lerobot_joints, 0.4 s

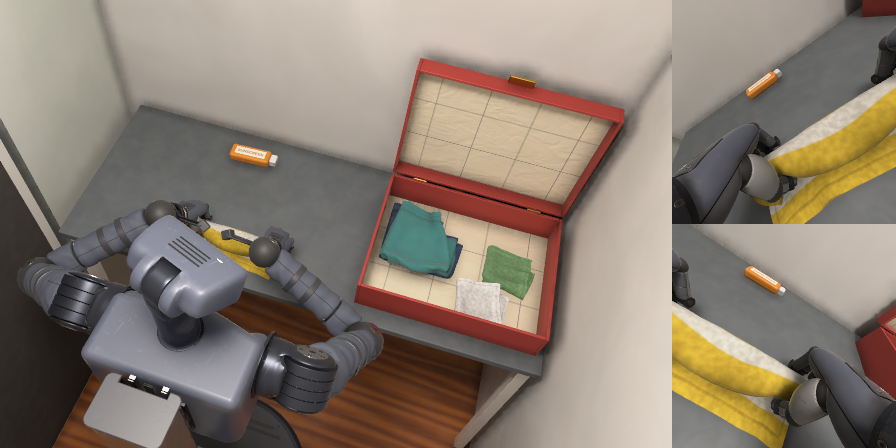R joints 39 16 -63 112 12 -95 71, 475 14 20, -1 12 -99, 100 -3 -1, 15, tips 15 30 125, 21 60 126, 4 60 126, -13 54 122, -28 55 109. L joints 20 47 -33 123 31 -76 48, 480 203 20, -2 -13 -99, -100 3 2, 13, tips 15 -29 125, 21 -58 126, 4 -57 126, -13 -52 122, -28 -53 109. Torso joints 653. Base. Camera -316 -331 1484, 54 12 -83, 31 -95 7
{"right_j1.pos": 39.5, "right_j2.pos": 16.4, "right_j3.pos": -62.8, "right_j4.pos": 112.2, "right_j5.pos": 12.0, "right_j6.pos": -94.6, "right_j7.pos": 70.9, "right_grip.pos": 16, "right_thumb_x.pos": 15.0, "right_thumb_y.pos": 29.5, "right_thumb_z.pos": 124.6, "right_index_x.pos": 21.1, "right_index_y.pos": 60.0, "right_index_z.pos": 126.1, "right_middle_x.pos": 3.9, "right_middle_y.pos": 59.9, "right_middle_z.pos": 125.7, "right_ring_x.pos": -13.0, "right_ring_y.pos": 53.8, "right_ring_z.pos": 121.6, "right_little_x.pos": -28.0, "right_little_y.pos": 55.3, "right_little_z.pos": 109.2, "left_j1.pos": 19.8, "left_j2.pos": 46.8, "left_j3.pos": -32.9, "left_j4.pos": 123.0, "left_j5.pos": 31.1, "left_j6.pos": -76.0, "left_j7.pos": 48.1, "left_grip.pos": 14, "left_thumb_x.pos": 15.0, "left_thumb_y.pos": -29.1, "left_thumb_z.pos": 125.0, "left_index_x.pos": 21.1, "left_index_y.pos": -58.5, "left_index_z.pos": 126.1, "left_middle_x.pos": 3.8, "left_middle_y.pos": -56.7, "left_middle_z.pos": 125.9, "left_ring_x.pos": -13.0, "left_ring_y.pos": -51.9, "left_ring_z.pos": 122.1, "left_little_x.pos": -27.7, "left_little_y.pos": -53.4, "left_little_z.pos": 109.2, "t1.pos": 653.3, "forward.pos": 0.0, "left.pos": 0.0, "turn_left.pos": 0.0}

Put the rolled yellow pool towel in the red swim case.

{"right_j1.pos": 39.7, "right_j2.pos": 16.7, "right_j3.pos": -63.6, "right_j4.pos": 112.0, "right_j5.pos": 12.1, "right_j6.pos": -94.1, "right_j7.pos": 71.6, "right_grip.pos": 13, "right_thumb_x.pos": 15.0, "right_thumb_y.pos": 32.1, "right_thumb_z.pos": 124.1, "right_index_x.pos": 21.0, "right_index_y.pos": 58.8, "right_index_z.pos": 125.5, "right_middle_x.pos": 3.9, "right_middle_y.pos": 59.9, "right_middle_z.pos": 125.2, "right_ring_x.pos": -12.9, "right_ring_y.pos": 53.1, "right_ring_z.pos": 121.4, "right_little_x.pos": -28.0, "right_little_y.pos": 55.3, "right_little_z.pos": 109.2, "left_j1.pos": 19.7, "left_j2.pos": 47.0, "left_j3.pos": -33.5, "left_j4.pos": 122.8, "left_j5.pos": 30.8, "left_j6.pos": -75.3, "left_j7.pos": 48.4, "left_grip.pos": 0, "left_thumb_x.pos": 15.0, "left_thumb_y.pos": -32.7, "left_thumb_z.pos": 123.9, "left_index_x.pos": 21.0, "left_index_y.pos": -56.1, "left_index_z.pos": 125.7, "left_middle_x.pos": 3.8, "left_middle_y.pos": -54.8, "left_middle_z.pos": 124.9, "left_ring_x.pos": -12.1, "left_ring_y.pos": -50.1, "left_ring_z.pos": 121.2, "left_little_x.pos": -27.6, "left_little_y.pos": -52.3, "left_little_z.pos": 109.2, "t1.pos": 669.2, "forward.pos": 0.0, "left.pos": 0.0, "turn_left.pos": 0.0}
